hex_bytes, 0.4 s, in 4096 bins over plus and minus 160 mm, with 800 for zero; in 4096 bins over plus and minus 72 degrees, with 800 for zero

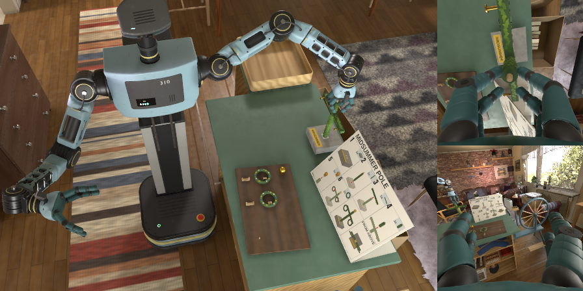R -403 1018 503, 99 7 -13, -14 11 -98, 112, tips 19 -66 131, 19 66 131, -19 66 131, -19 -66 131. L 481 1176 1050, -1 100 0, 100 1 3, 19, tips 19 17 131, 19 -18 131, -19 -18 131, -19 18 131. Base. Camera 1444, -1 81 59, 100 1 0

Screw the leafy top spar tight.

8008008008008008000008008008008008008008008008008008008008057F5800800800800D2A8018377F98007C88078008408088007B3808800800800
